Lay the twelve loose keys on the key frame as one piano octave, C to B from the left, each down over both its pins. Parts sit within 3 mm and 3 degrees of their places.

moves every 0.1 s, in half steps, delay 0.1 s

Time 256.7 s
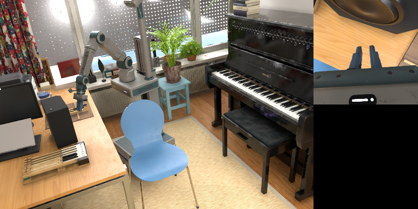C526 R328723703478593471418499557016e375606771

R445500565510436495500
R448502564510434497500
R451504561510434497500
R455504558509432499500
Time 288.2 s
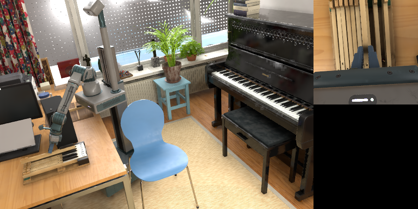C526 R306739598456588482463500593010e354642681

hold
hold
R498502506
R498502512
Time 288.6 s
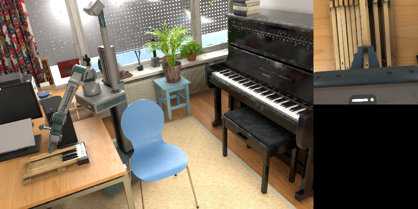C526 R306739598456588482463500593010e355642681

R494504521
R492508527
R492510521
R496510511
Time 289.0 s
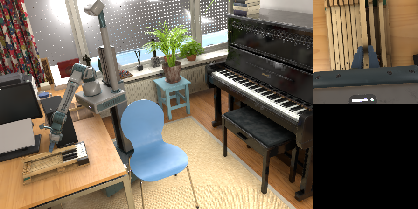C526 R305739602456588482463501593010e355639682

R499508504
hold
hold
hold
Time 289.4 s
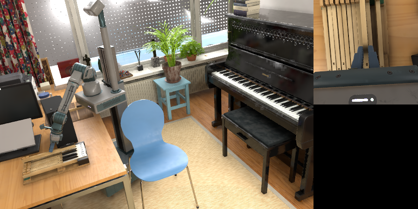C526 R304741604456588482463501593010e355639682

R500504500
R500508500
R498512499
R498514499
R500512500
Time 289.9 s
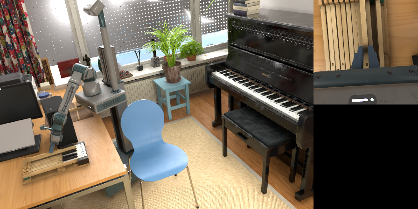C526 R304742603456588482463500593010e355640682

R503512499
R501512498
R500514500
R500514500
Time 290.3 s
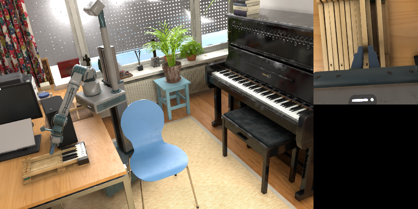C526 R304745603456588482463500593010e355642681

R500514500
R500512500
R500512500
R500512500
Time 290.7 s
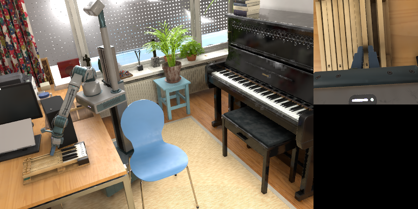C526 R304747603456588482463500593010e355644680

R500512500
hold
R500506500
hold
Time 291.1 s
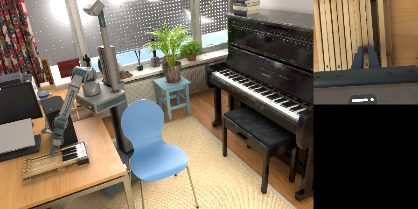C526 R304749603456588482463500593010e355645680

R500502500
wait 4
R503502499
hold
hold
R501502498500500500510
R501502498500500500506
hold
hold
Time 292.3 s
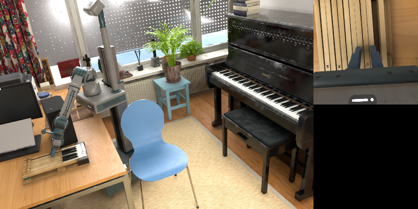C526 R304749603455588482463500593017e355645680

R499500502
R499490502
R500476500
R504456501
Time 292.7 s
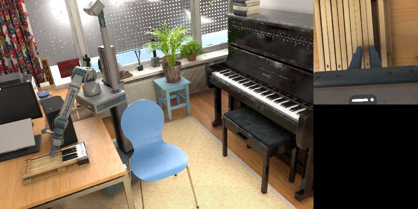C526 R304748603456588482463500593016e356645680

R509442504
R517436506
R521444506
R518462505
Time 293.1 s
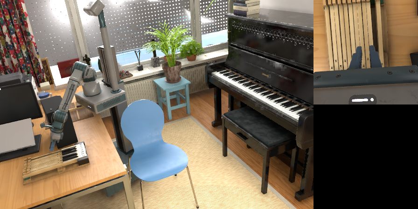C526 R307736604456588482463500593016e357637684

R512478502
hold
hold
hold
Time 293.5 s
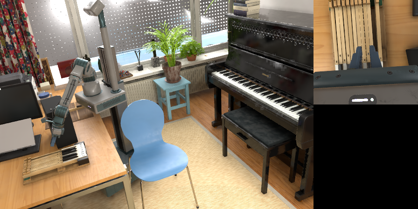C526 R309730604456588482463500593016e359633686

hold
B499500500
B495500500
B487500499
R501500503 B478500499
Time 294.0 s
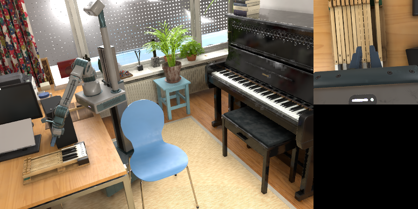C526 R310731605456588482463500593016e359633686

B469500498
B462500497
B455500496
B449500496
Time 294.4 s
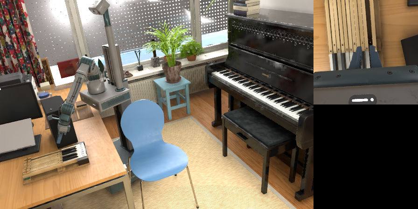C526 R318731613455588482464500593016e368633695

B444500495
B439500495
B435501494
B432501494
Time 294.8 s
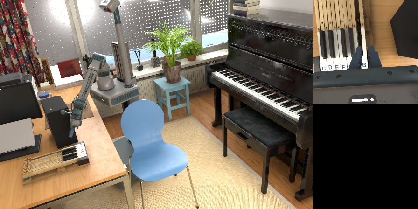C526 R332730627455588483465500593016e385633710

B430500496
B429500497
B429500495
B430500494
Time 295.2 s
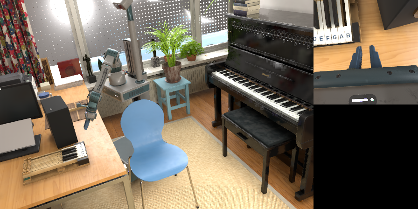C526 R355730649455588484466500594016e407633729

B433500495
B437500495
B441501495
B445501495
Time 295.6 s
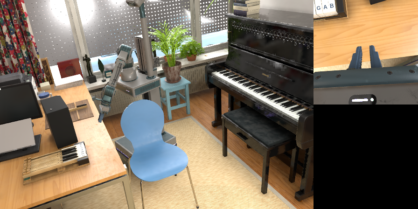C526 R376730668455588484467500595016e429633748

B451500497
B458500499
B466500498
B473500498
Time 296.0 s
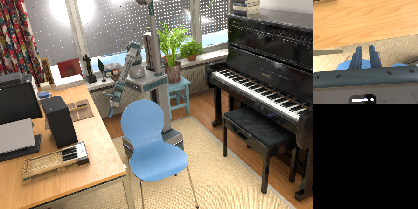C526 R389730681454588485468500595016e445632761

B481500499
B490500499
hold
hold
